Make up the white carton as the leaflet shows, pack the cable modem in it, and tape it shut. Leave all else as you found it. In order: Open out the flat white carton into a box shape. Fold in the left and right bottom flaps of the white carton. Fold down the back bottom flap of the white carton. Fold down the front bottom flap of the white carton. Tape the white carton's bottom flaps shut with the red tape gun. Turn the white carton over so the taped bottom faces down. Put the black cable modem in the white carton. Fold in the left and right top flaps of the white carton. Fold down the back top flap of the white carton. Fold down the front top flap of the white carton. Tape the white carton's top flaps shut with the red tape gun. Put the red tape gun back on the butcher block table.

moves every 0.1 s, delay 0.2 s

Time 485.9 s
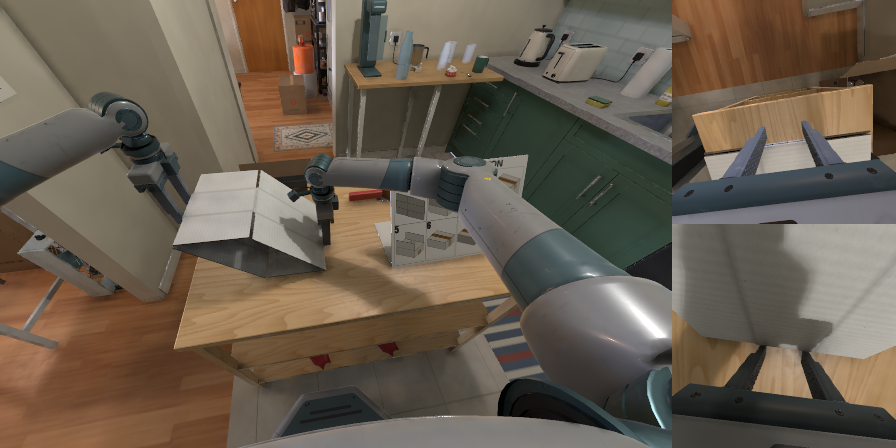C549 R491660380501600500486500599065e567578347 L398616367500600501486499599065e357557293 E492548

R471498494498500515500 L522498502
R470498495497500517500 L526506502
R471498495497500518500 L531517503
R469498494497500519500 L536531504
R472498495497500518500 L538543505
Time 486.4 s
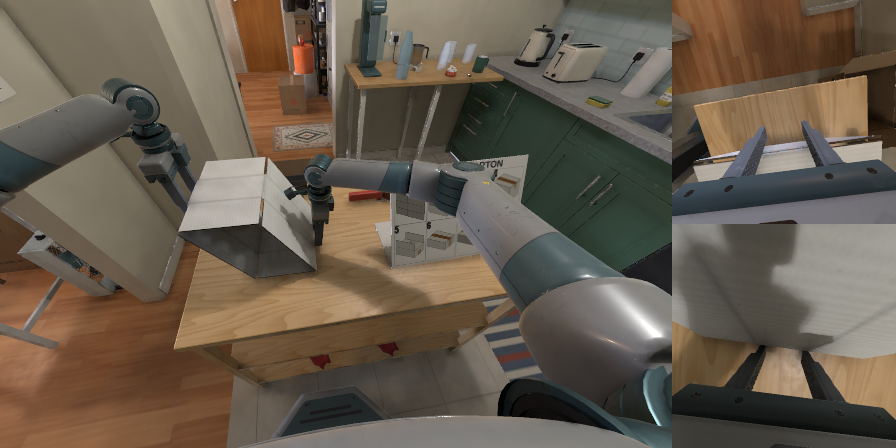C549 R483660380488599498486500599065e569582347 L405611368500600501486499599065e360556298 E492548

R488498499498501515500 L536532506e520514519
R496499497498500513500 L537523503
R501495497500499510480 L534517502
R508477496505493503500e516488501 L523510501
R516455494512487494500
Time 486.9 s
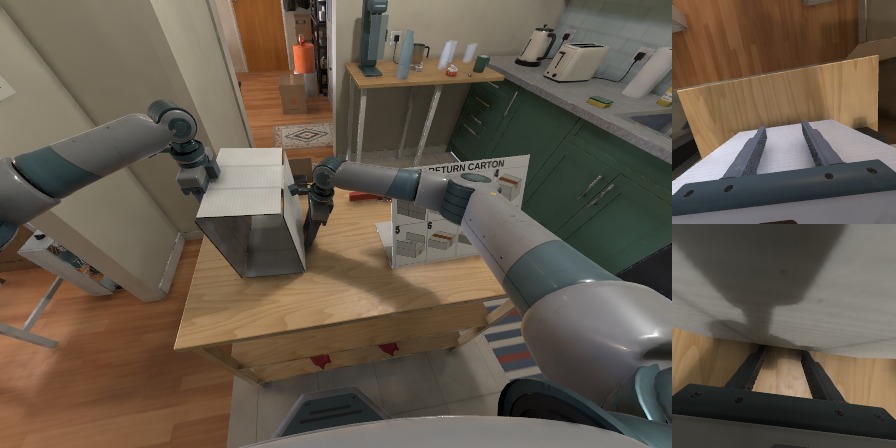C549 R476659378467594495486500599064e575587343 L420624370500600500486500599065e368562304 E492548

R521437492518482488500 L504503500
R524430490521480485500 L502503499
R525428489523477482500
R524427489526474480500
R521429486532468475500
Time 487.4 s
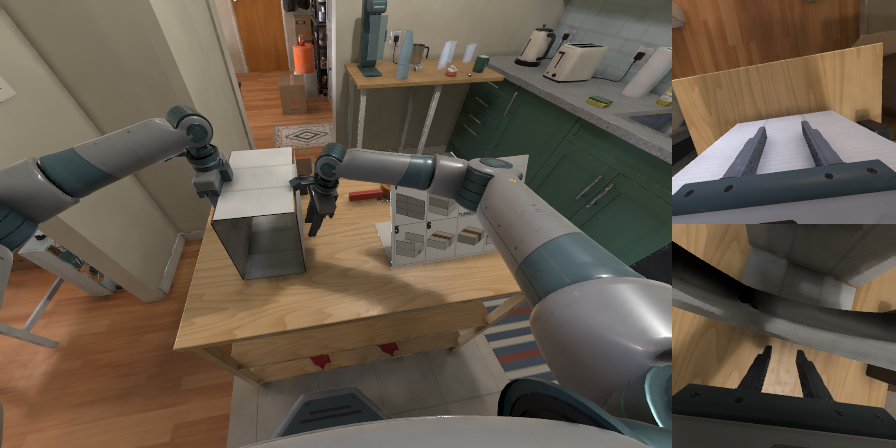C549 R482641375476597508467484593045e580571347 L424626371500600500486500599065e370562306 E492548

R516430483538463471500e476427507
R512430481542459467500e470427505
R509429480544458466500e466426501
R507428479545457465500e463427496
R502429477544458466500e460426491
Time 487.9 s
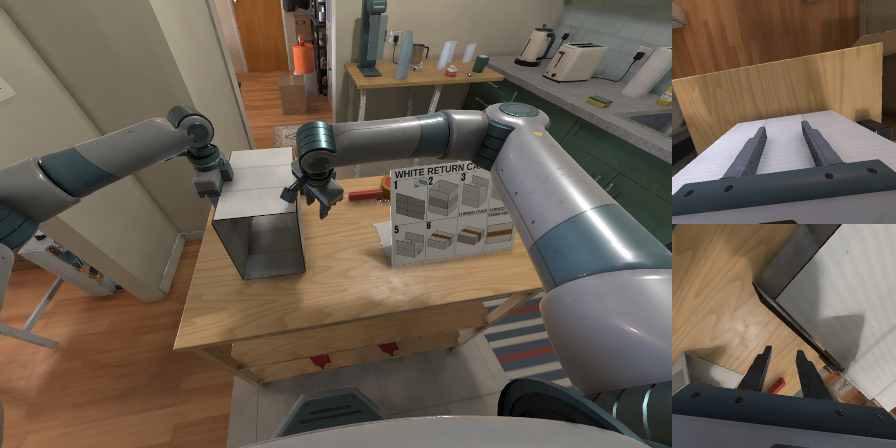C549 R488614370496589546423468555045e573544350 L424626371499600500486500599065e370562306 E492548

R488441474539463470500e446427486
R472458471532470476500e430432481
R464485473523479483500e422452481
R465509478515486488500e428481486
R476532486e446512496
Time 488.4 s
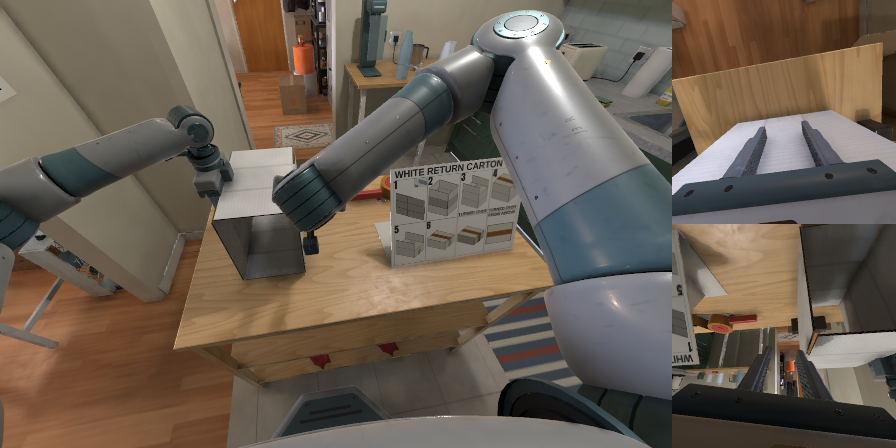C549 R486592362493557582401488499045e558522346 L424626371499600500486500599065e369562306 E492548

R488545493e463531503
R497541497
R500528498499499499460
R501514499499500499460
R502505500499500500469
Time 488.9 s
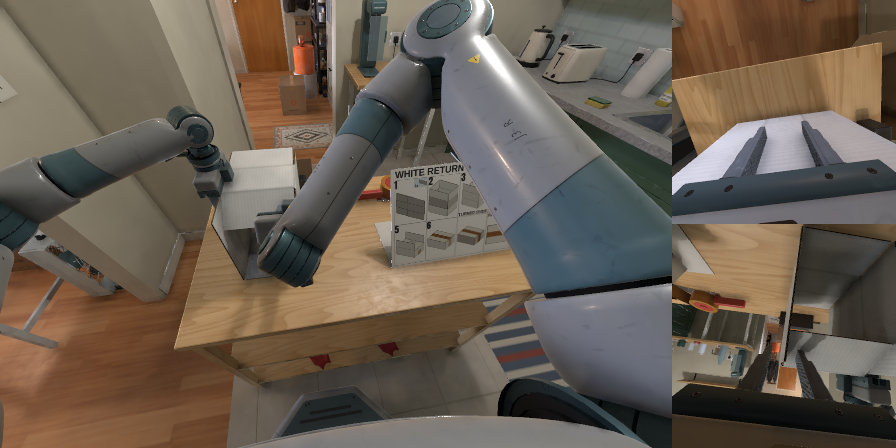C549 R476601356488546588401499486045e536522344 L424626371500600501486499599065e370563306 E492548

hold
hold
hold
hold
hold
L490498497
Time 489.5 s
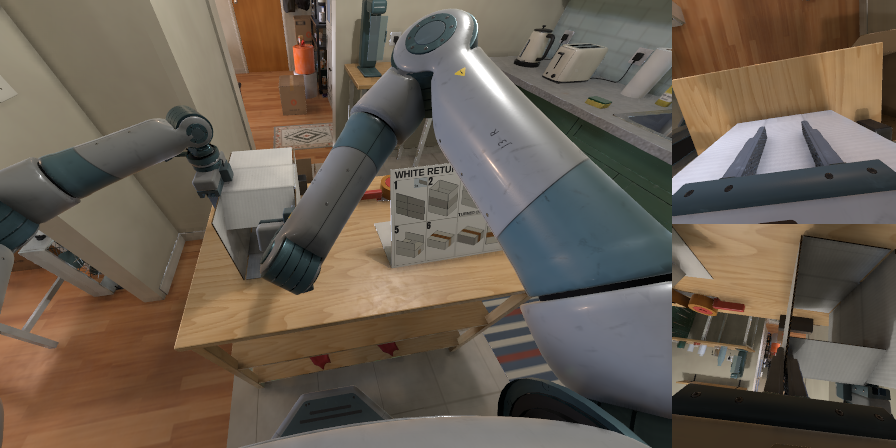C549 R476603356488546588401499487003e535524345 L424626371500600500486500599065e370563306 E492548

R500500500498499499500 L479493496
R500486502494500499500 L469488494
R499469505489502498500 L465483494
R498450510482504498500 L465481494
R497440513478506499500 L465480493
R496441515476507500500 L466480493
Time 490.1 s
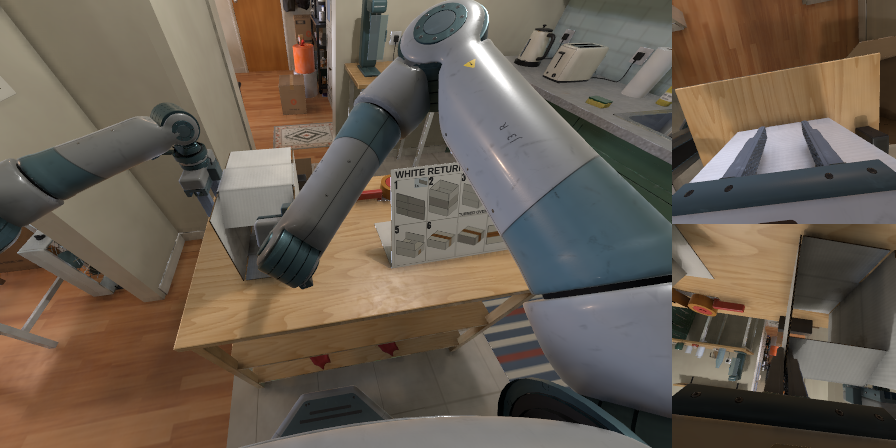C549 R476601356489551585401501486003e539520343 L417623369500600500486500599065e366561302 E492548

R495449515474508500500 L467480493500500500460
R494458516473509501500 L470479493500500500460
R494466516473511502500 L473477492500499500460
R496473515473512503500 L479473490500498500475
R498480515473513503500 L484470489500497500500e492485491
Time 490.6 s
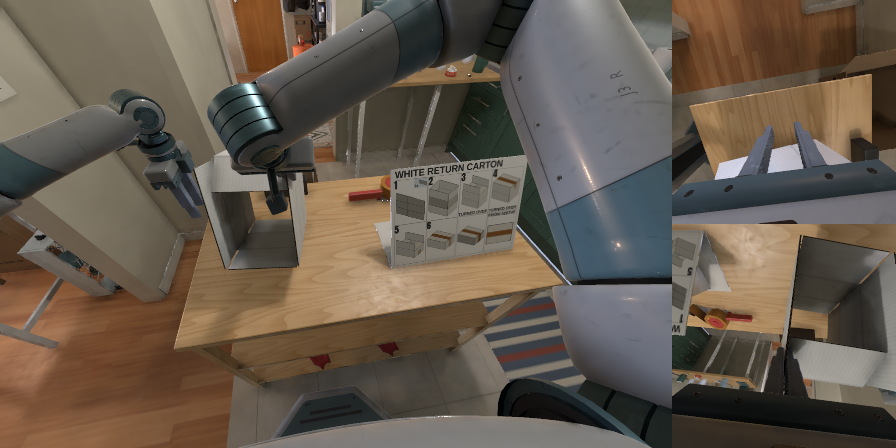C549 R474581362499577564400502496003e554505340 L403616367500600501486499599025e359558295 E492548

R501487515472513504500 L489466488500496501500e493483493
R503493516472513505500e499514506 L493464487500496501500e495482494
R505500516473513505500e497526511 L496463487500496500500
R506506516473512506500e496531512 L497462486500496500500
R507513516473512507500 L498461486500496500500e498480496
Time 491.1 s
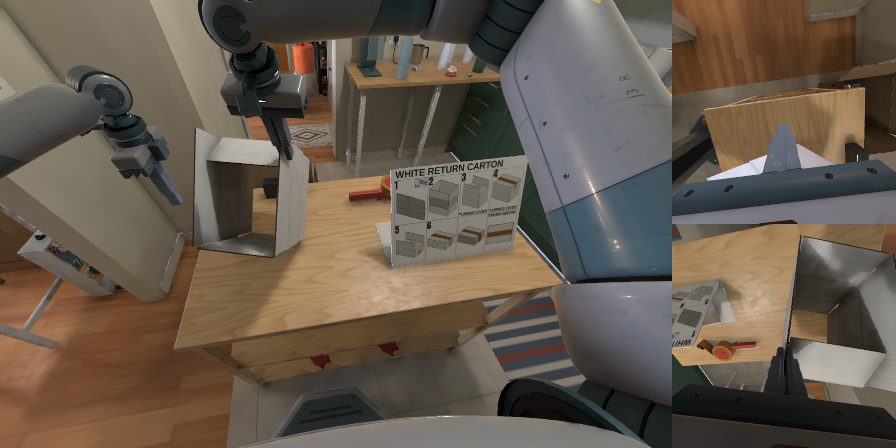C549 R474574369504597525401500515003e556509342 L396603363500600501482499598000e355551289 E492548

R509519516473511508500 L498461486499495500500e497474493
R510526516473510508500 L498461486499495500500e498474494
R511532517474508509500 L498461486499495500500e498470492
R511540518474506509500 L498461485500496500500e499469492
R511545518474504509500 L498461486500496500500e499467490
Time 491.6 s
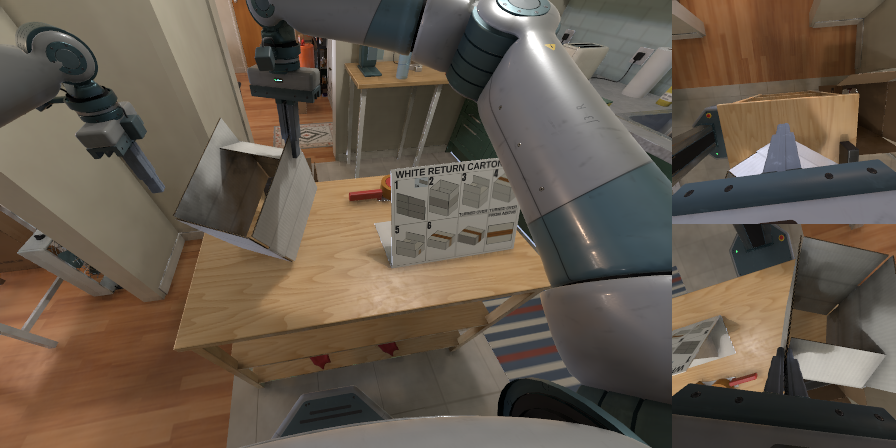C549 R476579375497600490404500528003e555521346 L395590359500600501476499597000e353543287 E492548

R509546515478503508500 L498461486500496500500e500468490
R506544511484502506500 L497461486500496500500e501471492
R504536506491501504500 L497461485500495500500e502470491
R503528502496500502537 L498462485e502472491
R502517499 L499472488500497500500
